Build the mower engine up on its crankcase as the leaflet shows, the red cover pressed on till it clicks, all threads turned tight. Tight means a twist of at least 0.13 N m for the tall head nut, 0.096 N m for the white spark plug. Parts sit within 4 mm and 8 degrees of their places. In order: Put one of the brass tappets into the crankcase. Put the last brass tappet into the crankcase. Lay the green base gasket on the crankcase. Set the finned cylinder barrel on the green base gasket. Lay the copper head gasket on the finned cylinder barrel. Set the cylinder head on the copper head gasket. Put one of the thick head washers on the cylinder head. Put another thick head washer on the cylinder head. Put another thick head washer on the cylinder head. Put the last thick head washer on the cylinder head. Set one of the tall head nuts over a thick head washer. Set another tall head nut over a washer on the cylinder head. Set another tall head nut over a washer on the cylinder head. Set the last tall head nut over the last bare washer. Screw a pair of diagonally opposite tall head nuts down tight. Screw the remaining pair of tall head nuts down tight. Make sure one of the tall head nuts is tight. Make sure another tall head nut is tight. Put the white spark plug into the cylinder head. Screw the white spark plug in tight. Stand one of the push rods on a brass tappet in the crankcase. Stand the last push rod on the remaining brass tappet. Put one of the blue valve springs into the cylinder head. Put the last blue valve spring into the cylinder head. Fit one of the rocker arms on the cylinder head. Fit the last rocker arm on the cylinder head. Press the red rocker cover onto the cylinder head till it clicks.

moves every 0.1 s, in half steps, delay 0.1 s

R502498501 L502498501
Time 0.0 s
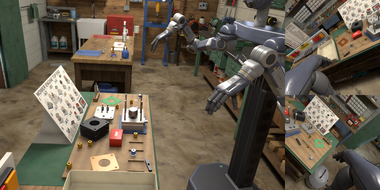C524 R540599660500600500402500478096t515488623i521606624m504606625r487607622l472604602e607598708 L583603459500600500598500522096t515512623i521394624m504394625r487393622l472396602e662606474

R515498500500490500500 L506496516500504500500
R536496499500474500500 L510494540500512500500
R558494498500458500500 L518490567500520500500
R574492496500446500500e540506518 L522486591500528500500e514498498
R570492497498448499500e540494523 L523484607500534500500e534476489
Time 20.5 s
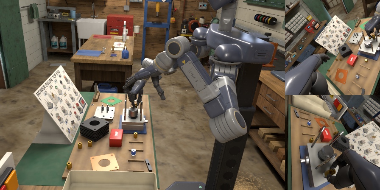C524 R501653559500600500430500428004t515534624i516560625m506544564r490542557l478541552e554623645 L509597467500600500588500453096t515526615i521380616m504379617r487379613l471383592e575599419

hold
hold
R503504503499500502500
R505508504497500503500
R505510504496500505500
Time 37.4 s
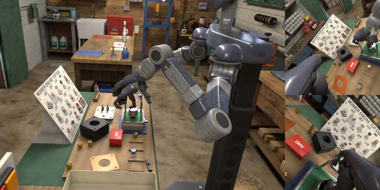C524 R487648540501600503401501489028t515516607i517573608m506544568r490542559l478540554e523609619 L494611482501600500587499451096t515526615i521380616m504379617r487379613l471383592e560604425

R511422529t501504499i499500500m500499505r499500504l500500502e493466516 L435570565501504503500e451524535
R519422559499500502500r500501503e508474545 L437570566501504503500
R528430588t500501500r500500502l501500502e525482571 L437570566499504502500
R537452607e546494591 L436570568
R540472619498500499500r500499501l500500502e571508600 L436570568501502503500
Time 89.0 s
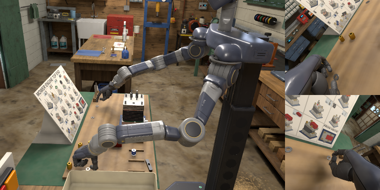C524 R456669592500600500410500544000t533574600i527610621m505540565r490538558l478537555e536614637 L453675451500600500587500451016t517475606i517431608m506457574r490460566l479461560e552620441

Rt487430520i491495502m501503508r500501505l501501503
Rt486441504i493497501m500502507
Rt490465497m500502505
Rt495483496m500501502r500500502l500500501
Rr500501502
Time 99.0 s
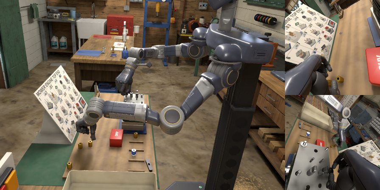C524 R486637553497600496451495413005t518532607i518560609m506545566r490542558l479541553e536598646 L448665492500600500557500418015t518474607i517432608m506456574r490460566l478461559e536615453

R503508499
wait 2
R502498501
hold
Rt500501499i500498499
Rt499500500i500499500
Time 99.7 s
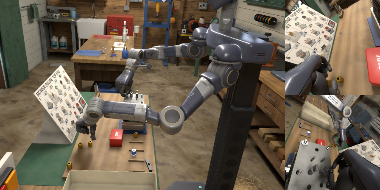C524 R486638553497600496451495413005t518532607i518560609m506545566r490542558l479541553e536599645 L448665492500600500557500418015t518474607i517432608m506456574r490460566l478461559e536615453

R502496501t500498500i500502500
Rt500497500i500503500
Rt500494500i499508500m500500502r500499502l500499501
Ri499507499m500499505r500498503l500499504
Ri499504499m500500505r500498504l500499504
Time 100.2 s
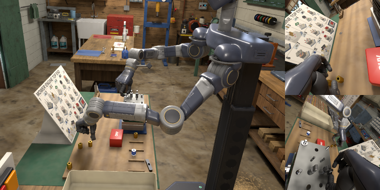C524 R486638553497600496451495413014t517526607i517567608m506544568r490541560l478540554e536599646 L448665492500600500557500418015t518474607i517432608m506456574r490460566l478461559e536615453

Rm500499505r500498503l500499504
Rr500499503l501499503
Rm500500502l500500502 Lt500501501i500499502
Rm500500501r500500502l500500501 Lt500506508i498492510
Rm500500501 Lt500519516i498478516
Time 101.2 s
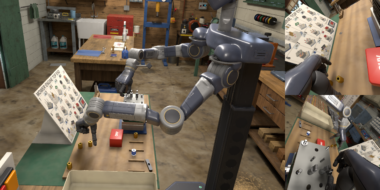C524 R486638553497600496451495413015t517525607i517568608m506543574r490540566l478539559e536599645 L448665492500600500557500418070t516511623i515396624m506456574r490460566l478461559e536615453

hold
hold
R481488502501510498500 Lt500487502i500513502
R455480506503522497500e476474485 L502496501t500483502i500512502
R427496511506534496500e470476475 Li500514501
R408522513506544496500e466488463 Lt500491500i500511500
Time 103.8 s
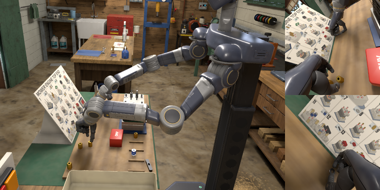C524 R439679560500600500404500473008t517530607i518562607m506543574r490540566l478539559e523609617 L448665492500600500557500418018t515477624i515430625m506456574r490460566l479461560e536615453

Rt500503500i500495500
Rt500500499i500499500
Rt500502498i500498498r500500499
Rt501505497i501495497m500500497r500500497l501500498
R506498501t501507497i501493497
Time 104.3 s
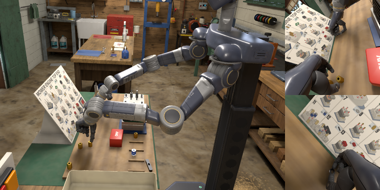C524 R439679560500600500404500473006t517531606i518560607m506543574r490540565l478539559e523609617 L448665492500600500557500418019t515477624i515430625m506456574r490460566l479461560e536615453

R512476497m500500497r500500497l501501497
R525446489t500505497m500500497r500500497
R546422477m500500497r500500497l501500498
R565410464m500500497r500500497l500500498e498468528
R574404459e493462521
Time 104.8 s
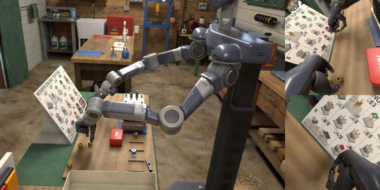C524 R446667555500600500404500473005t518531607i518560608m507543568r490540561l479540555e523605623 L448665492500600500557500418019t515477624i515430625m506456574r490460566l479461560e536615453

R574404459m500500497r500501497l500500498e491462511
R574404459e489462504
R575404457m500500497l500501498e485460493
R581414453e483464484
R587426449m500501498r499501499e482466476
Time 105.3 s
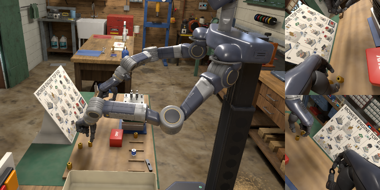C524 R466641544499600500404499473005t518532607i518561608m507543564r490541557l479541552e521594625 L448665492500600500557500418019t515477624i515430625m506456574r490460566l479461560e536615453

R589446450e482474468
R583464452e484482464
R562486465m500501500r500501499l500501499e488492468
R538502480
R519504493
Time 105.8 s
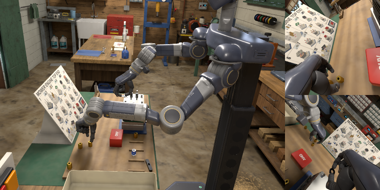C524 R486631532499600500404499473006t518532607i518561608m507545563r490542556l478542551e517591617 L448665492500600500557500418019t515477624i515430625m506456574r490460566l479461560e536615453

R507502499
hold
hold
hold
R502502501497500501500
R502508501496500500500
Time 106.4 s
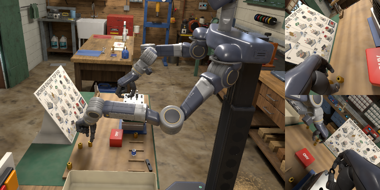C524 R487632531500600499404499473006t518532607i518561608m507545563r490542556l478542551e517591617 L448665492500600500557500418019t515477624i515430625m506456574r490460566l479461560e536615453

R504510502494500499500
R504510502493500501500
R503510503
R504510502
R502510501498500499500
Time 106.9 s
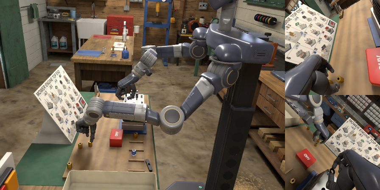C524 R487634531499600495404498473006t518532607i518561608m507545563r490542556l478542551e519594619 L448665492500600500557500418019t515477624i515430625m506456574r490460566l479461560e536615453

R502510501
R502510501
R502510501499500502500
R504510502
R504506502
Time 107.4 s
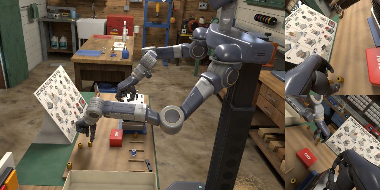C524 R487638531499600494404498473006t518532607i518561608m507545563r490542556l478542551e519597620 L448665492500600500557500418019t515477624i515430625m506456574r490460566l479461560e536615453

hold
hold
R502498501t499504498r500501500
R502496501t500502499i501497498
Rt500499500i500501500r500499500
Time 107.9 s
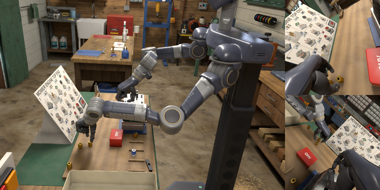C524 R487638531499600494404498473006t518531607i518561608m507545563r490543556l478542551e519597620 L448665492500600500557500418019t515477624i515430625m506456574r490460566l479461560e536615453

R503494503500498500500t500498500i500502500r500499500
R504476515500494500500t500496501i499503500e501482516
R506454531501488498500t500495500i499507500m500499504r500499502l500499501
R509436557501478498500m500498507r500499506l501498505
R511432582503468497500t499498499m500498507r500499505l500499504
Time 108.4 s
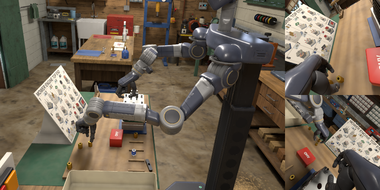C524 R488629538501600495407499464014t518526607i517567608m507544567r490541559l478541553e522592628 L448665492500600500557500418019t515477624i515430625m506456574r490460566l479461560e536615453

R515456601503460499500m500500506l501498504e563492603
R517486613500454500500m500500504r500500502l501498503e585512607
R517518613500454500500r500500502l501499503
R516542609502456501500m500500502r500500502
R515560601502458501500r500500502
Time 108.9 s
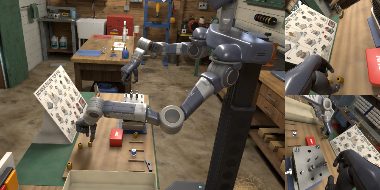C524 R492628568502600497429499430015t517526606i517568608m507543574r490541563l479539558e546598654 L448665493500600500557500418019t515477624i515430625m506456574r490460566l479461560e536615453

R513572596502460501500r500500502l500500501
R512576594502460501500r500500502l500500501e580544523
R515574593502460501500t500499500i500501499e566534515
R515574593501460503500e556530508
R514574594501460503500i500501500
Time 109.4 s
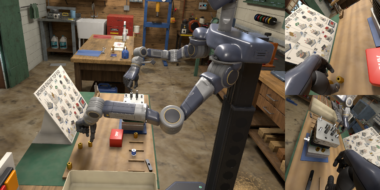C524 R496649594501600498460499408016t517525606i517569607m507543574r490541566l479539559e568610660 L448665492500600500557500418019t515477624i515430625m506456574r490460566l479461560e536615453

R512574594504462502500
R513574592504462502500
R514572590501462503500
R513568583501464503500e493502497
R510556560502474501500
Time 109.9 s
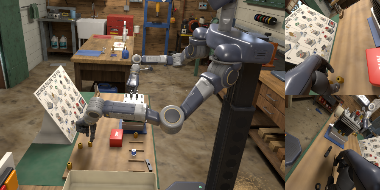C524 R499669619500600499494499400017t517525606i517569608m507543574r490541566l479539559e572615659 L448665492500600500557500418019t515477624i515430625m506456574r490460566l479461560e536615453

R506540536502484501500
R504522515502492501500
hold
hold
hold
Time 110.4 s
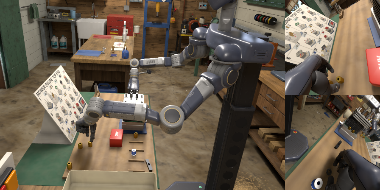C524 R500675624500600500501500400017t517525606i517569608m507543574r490541566l479539559e571615658 L448665492500600500557500418019t515477624i515430625m506456574r490460566l479461560e536615453

hold
hold
R503514499
R505528498t500504500i500496500
R505522498t500505500i500495500
R503508499i501495500
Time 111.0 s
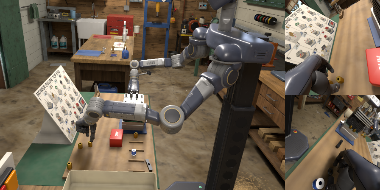C524 R500679624500600500501500400012t517528606i517566608m507543574r490541566l479539559e571617657 L448665492500600500557500418019t515477624i515430625m506456574r490460566l479461560e536615453

Ri501495500
Ri500495500
Rt500502500i500496500
R503500499t500503500i500496500
Rt500504500i500496501
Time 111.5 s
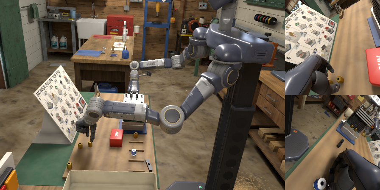C524 R500679624500600500501500400006t517531606i518560607m507543574r490541566l479539559e571617657 L448665492500600500557500418019t515477624i515430625m506456574r490460566l479461560e536615453

Rt501501499i500499499
Rt501503498i501497498m500500498r500500498l500501499
R503498497m500500497r500500497l501501498
R505474485500496500500t500504498i501495498m500500497l501500497
R506448468500494500500t500504498i501494498m500500497r500500497l500500498e491480509
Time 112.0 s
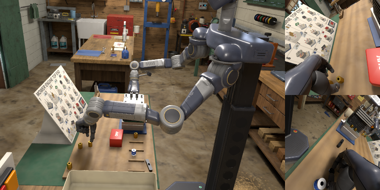C524 R501677623500600500503500400005t518532606i518561608m507543572r490541563l479539557e572617657 L448665493500600500557500418019t515477624i515430625m506456574r490460566l479461560e536615453

R506430439500488500500t500505497i501493497m500500497r500500497l500500498e482474510
R510420415500482500500e469476506
R512416402500480500500t500506497i501492496m500500497r500500497l501501498e458476501
R513416400500480500500e448472494
R513416400500480500500t500507497m500500497r500501497l500501498e439466490
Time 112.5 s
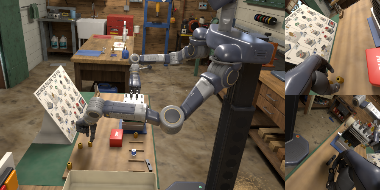C524 R502658603500600500516501401005t518532607i518560608m507543568r490541560l479540554e563609659 L448665492500600500557500418019t515477624i515430625m506456574r490460566l479461560e536615453

R514416403500480500500
R514416403498480499500m500500497l500500498
R512418402498480499500t500507496m500501498r499501498l500501498e418462463
R513422400500478500500e417458456
R513430398500478500500e417458445
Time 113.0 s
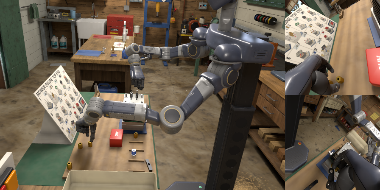C524 R505635576500600501535501407006t518532607i518560608m507544564r490542556l478541551e542599651 L448665492500600500557500418019t515477624i515430625m506456574r490460566l479461560e536615453

R513462400498480499500e426474435
R511494408498482499500e441492436
R510514434497486501500e463502452
R508518464499492502500
R504512486
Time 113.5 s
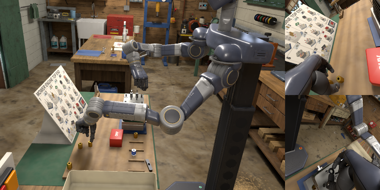C524 R507631552500600501551501414006t518532607i518560608m507544564r490542556l478542551e528595637 L448665492500600500557500418019t515477624i515430625m506456574r490460566l479461560e536615453

hold
hold
hold
R502500501
R502504501502500496500
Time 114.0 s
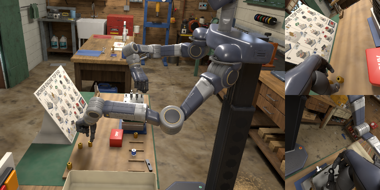C524 R507631551500600500551501414006t518532607i518560608m507544564r490542556l478542551e528596637 L448665492500600500557500418019t515477624i515430625m506456574r490460566l479461560e536615453

R502508501506500492500
R502510501509500491500
R500510500508500493500
R500510500506500492500
R502510501505500494500
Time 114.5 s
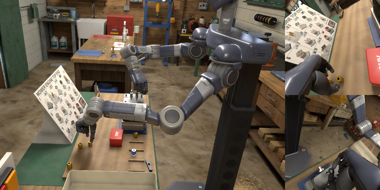C524 R507634552507600506551502414006t518532607i518560608m507544564r490542556l478542551e526596634 L448665492500600500557500418019t515477624i515430625m506456574r490460566l479461560e536615453

R504510502
R502510501
R502510501
R502510501
R502510501
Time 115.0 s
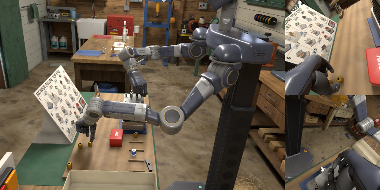C524 R507637552509599508551502414006t518532607i518560608m507544564r490542556l478542551e526597633 L448665492500600500557500418019t515477624i515430625m506456574r490460566l479461560e536615453

R502508501
R502504501
hold
hold
Rt499504498i501495498m500500499r500501500 L504512502500498500500
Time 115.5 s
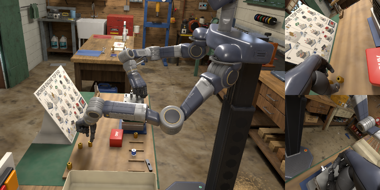C524 R507638552509599508551502414006t518532607i518560608m507544564r490542556l478542551e526598633 L448665492500600500557500418019t515477624i515430625m506456574r490460566l479461560e536615453

R502496501t500501500i500499500m500500499r500501500 L504526500
Rt500499500i500501500m500500501r500499500 L506530501500498500500
R502494501t501497500i500503500m500500501r500499500 L505526502t500495500i500503500
R504474502t500495500i499504500 L504516502t500494500i500504500
R503452503500502500500t500494501i499507500m500500502r500500502l500499501e496472505 L502506501t500494500i500504500
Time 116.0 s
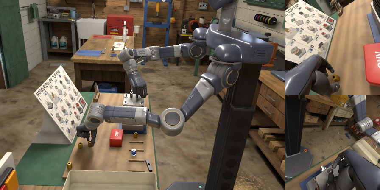C524 R507636552509599508551502414010t518529607i518563608m507544564r490542556l478542551e526597633 L449672492500600500558500418014t515473624i515432625m506456574r490460566l479461560e537618454

R503448521499516502500t499497500m500499505r500500504l500498504 Lt500495500i500504500
R505458542501532503500m500500506r500499503l500499503 Lt500496500i500504500
R505474566500548504500m500500506r500499506l501499505 Lt500496500i500504500
R506488584500560504500t500500499m500500505e582502590 Lt500495500i500504500
R506494593500566504500r500500504l501499504e598504589 Lt500499500i500501500
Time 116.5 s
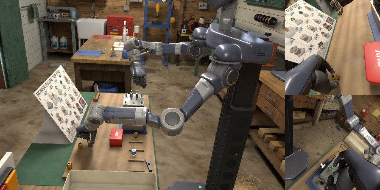C524 R508626565508600505518503402015t517526607i517568608m507544572r490540563l479539557e538593649 L449672492500600500558500418006t515467625i515437626m506456574r490460566l479461560e537618454

R507494591499566506500r500500502l500500502e607508578 Lt501494498i501506498m500500499r500500499l500500499
R506492588499566506500m500500501r500500502l500500502e610506563 Lt501489496i502511496m500500497r500500497l500500497
R504492588500566504500l500500501e610500552 L504494502t501486495i502514495l501500497
R504494588500566504500 L510474511i502512496m500500497r500500497
R506494588502564505500 L518452524t502486495i502513496m500500497r500500497l501499498
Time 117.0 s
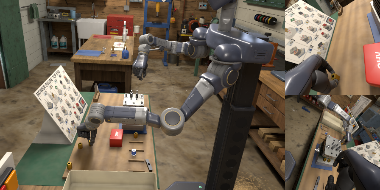C524 R509625590504600500455502411015t517526606i517568608m507544574r490540566l479539560e570595666 L449670494500600500558500418004t515466624i515438625m507456571r490460563l479461557e537618454

R507492585502562505500 L533436548500502500500m500500497r500500497l500500498e506490481
R505494579502560505500 L547428570m500500497r500500497l500500498e506488483
R504502559501546503500 L552424579500502500500t501487496m500500497r500500497l500500498
R503508537501528503500 L553424581500504500500
R501506516501512503500 L553426581m500500497r500499498l500499498
